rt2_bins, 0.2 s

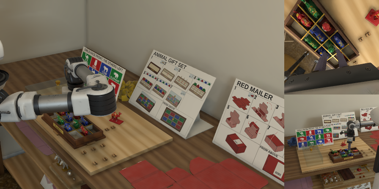R 618 118 107, 0 0 -100, 88 -48 0, 31. Base. Camera -77 -1132 913, 58 68 -44, 78 -62 5

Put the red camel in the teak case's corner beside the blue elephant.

0 149 126 128 128 129 64 184 128 128 128
